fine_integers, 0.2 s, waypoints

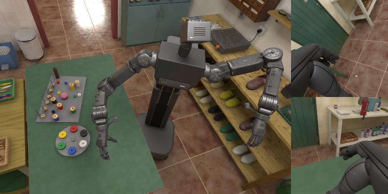R 576 -266 211, 14 57 -81, 98 -19 4, 81, tips 13 -11 103, 20 89 104, 6 90 105, -8 34 55, -18 33 50. L 393 410 333, 0 0 -100, -100 0 0, 81, tips 13 10 103, 18 -89 104, 3 -90 105, -11 -90 102, -24 -88 86. Base. Camera 920 -145 1156, -61 -1 -79, -18 98 12
57615,-26621,21086,-20569,-17215,-7047,8060,1269,-1061,10322,1970,8895,10429,551,8961,10528,-845,3393,5540,-1758,3260,5004,39330,41042,33299,22191,-22195,4,8060,1265,1036,10330,1774,-8905,10425,334,-8955,10525,-1056,-9011,10210,-2367,-8788,8574,0,0,0

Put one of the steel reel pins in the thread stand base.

53839,-39495,18086,-23607,-16600,-6077,8060,1252,-1034,10329,1975,8899,10427,555,8962,10529,-882,3358,5612,-1733,3255,5060,39416,41098,33298,22207,-22206,-9,8060,1265,1036,10330,1774,-8905,10425,334,-8955,10525,-1055,-9011,10210,-2367,-8788,8574,-5,17,0
